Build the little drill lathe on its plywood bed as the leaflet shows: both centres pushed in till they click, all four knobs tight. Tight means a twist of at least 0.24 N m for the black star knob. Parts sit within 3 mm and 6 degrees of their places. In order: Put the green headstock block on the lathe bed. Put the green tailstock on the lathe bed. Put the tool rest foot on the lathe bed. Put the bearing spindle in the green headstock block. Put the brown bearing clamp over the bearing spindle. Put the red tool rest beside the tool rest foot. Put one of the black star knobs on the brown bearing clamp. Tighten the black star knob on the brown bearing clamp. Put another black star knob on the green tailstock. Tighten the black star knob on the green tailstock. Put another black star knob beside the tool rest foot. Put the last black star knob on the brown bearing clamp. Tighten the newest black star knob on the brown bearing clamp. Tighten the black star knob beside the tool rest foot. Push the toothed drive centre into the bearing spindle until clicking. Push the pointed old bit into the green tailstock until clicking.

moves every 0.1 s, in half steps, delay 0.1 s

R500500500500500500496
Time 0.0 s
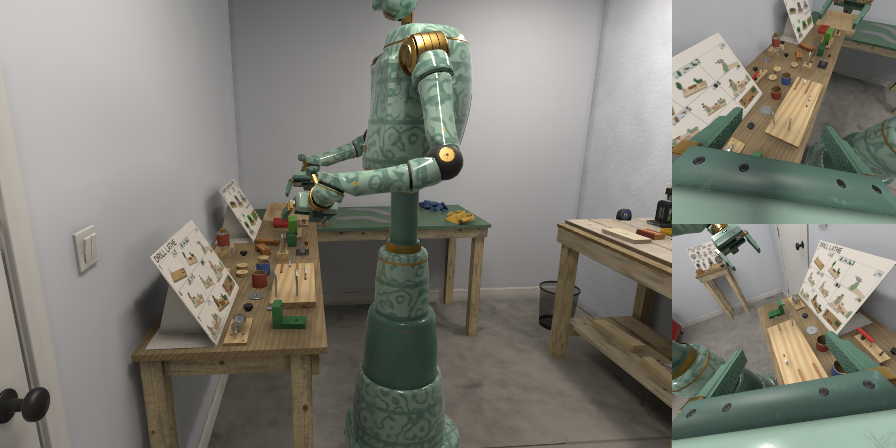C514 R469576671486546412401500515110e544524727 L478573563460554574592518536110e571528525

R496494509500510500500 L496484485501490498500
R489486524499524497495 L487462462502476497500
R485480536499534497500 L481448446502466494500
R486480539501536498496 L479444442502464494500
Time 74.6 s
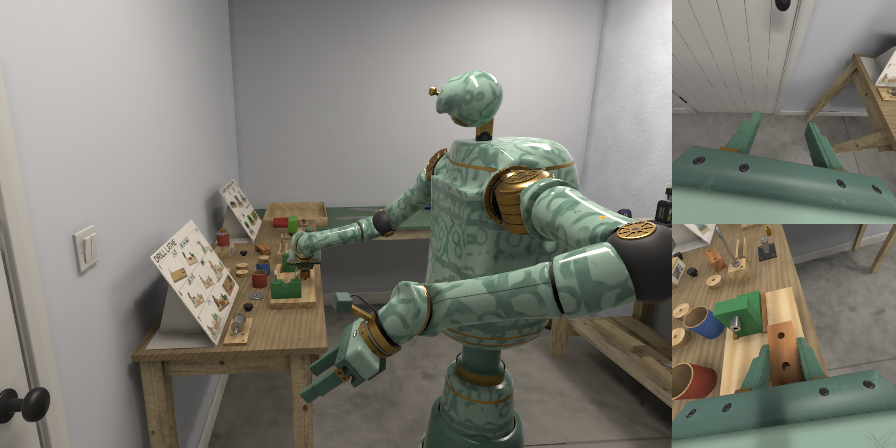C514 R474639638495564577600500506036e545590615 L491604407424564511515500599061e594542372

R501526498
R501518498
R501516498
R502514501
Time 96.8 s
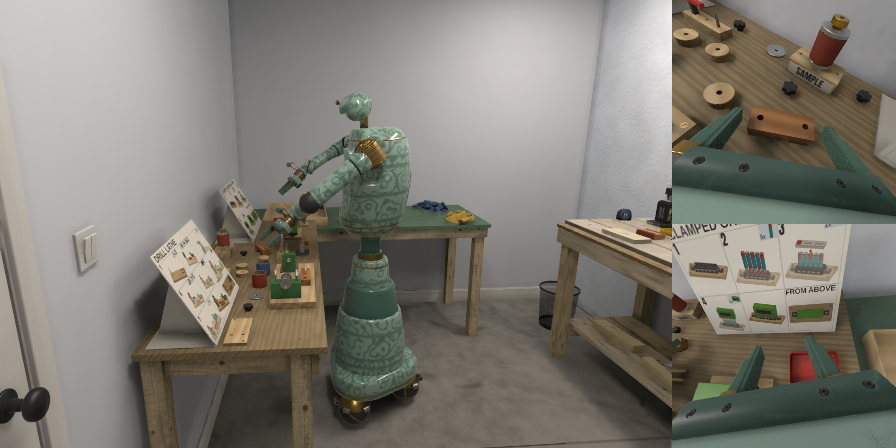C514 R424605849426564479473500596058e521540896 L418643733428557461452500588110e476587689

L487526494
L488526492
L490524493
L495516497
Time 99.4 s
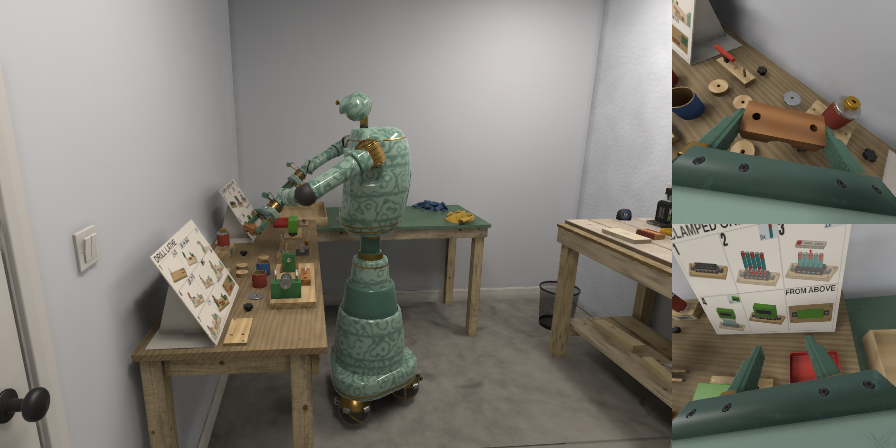C514 R424605849426564479473500596058e521540896 L408617706435557450439500579100e474573669

L508462395500476500500
L520476391499474502500
L530488388499474502500
L533496387498474499500e537486441
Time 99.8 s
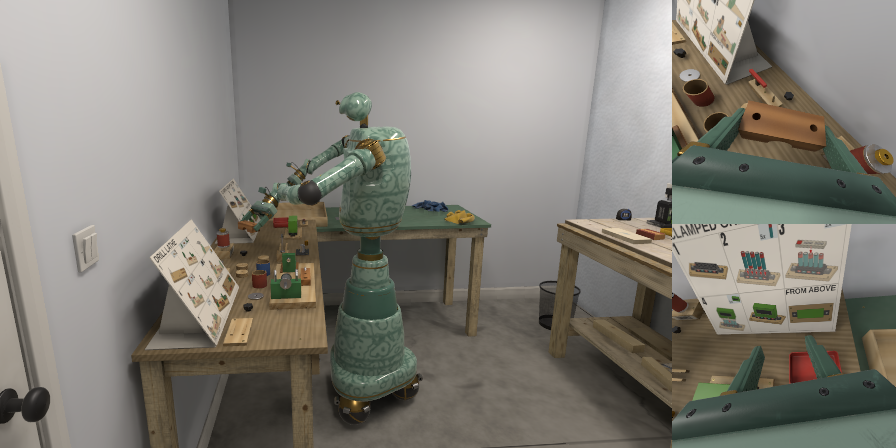C514 R424605849426564479473500596058e521540896 L412611683444557440426499567100e480571655

L534500388498472499500e537484445
L536500389500472500500
L538500390500474500500
L536498389500474500500
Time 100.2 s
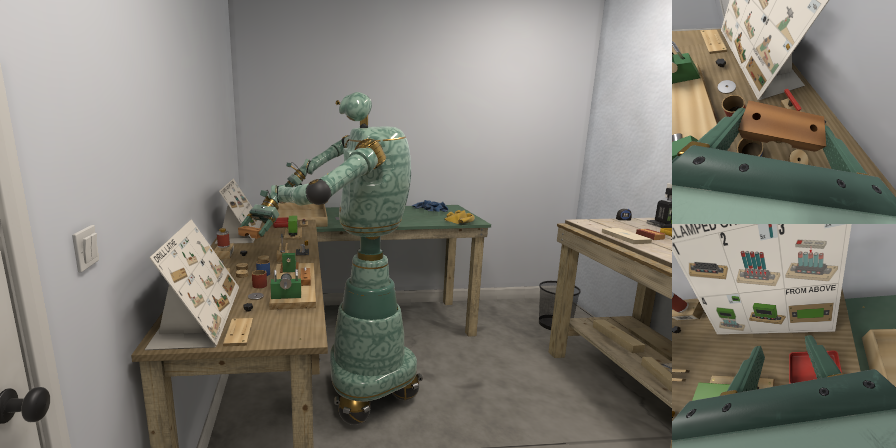C514 R424605849426564479473500596058e521540896 L419611659457557430414499552100e489568644

L536498389500474500500
L538500390498474499500
L537500392498474499500
L537498392500474500500
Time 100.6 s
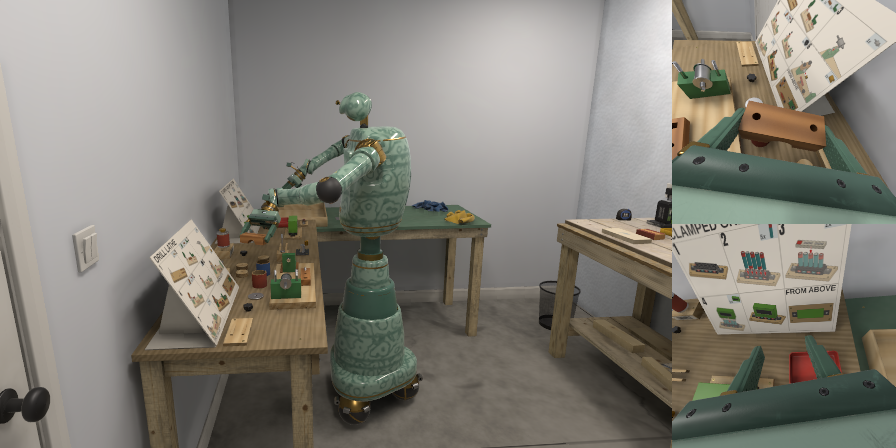C514 R424605849426564479473500596058e521540896 L427611636472557423406500534100e499564635

L538498393500474500500
L543500394500474500500e535476473
L549504398500476500500
L559506405500476500500
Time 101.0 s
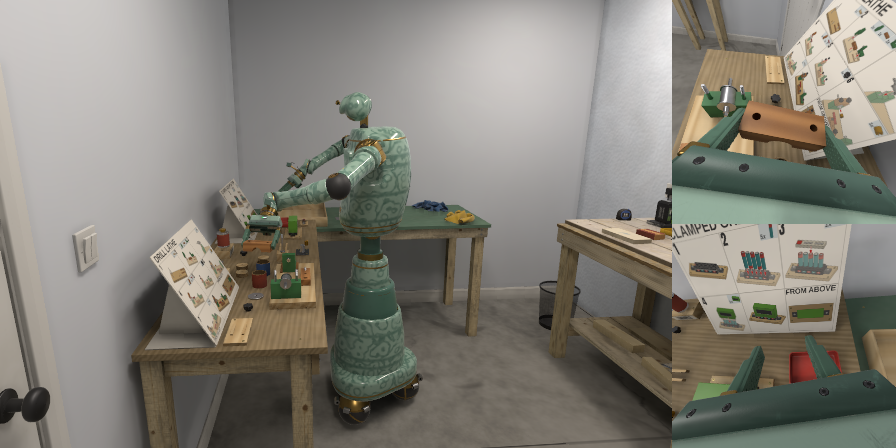C514 R424605849426564479473500596058e521540896 L436612613487558419401500516100e507559629

L574512415500476500500
L585516424500478500500
L591520433500480500500
L587520443500480500500
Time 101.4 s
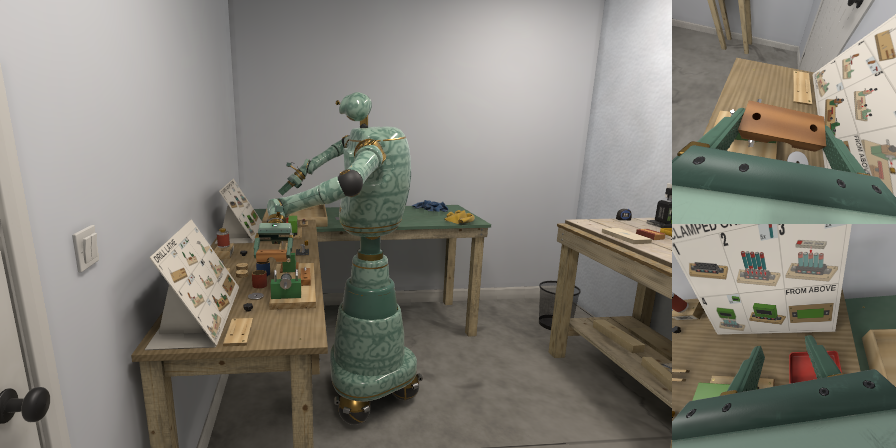C514 R424605849426564479473500596058e521540896 L453616596500558418400499499100e518556624

L555512465
L519504489
L502500501498498499500
hold
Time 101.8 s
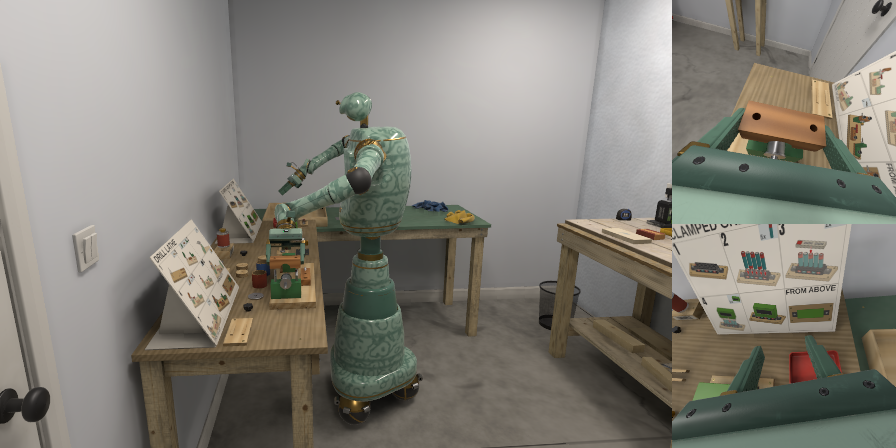C514 R424605849426564479473500596058e521540896 L460617591505558418400500494100e521555623

L500498500500500500500
hold
hold
L500508500
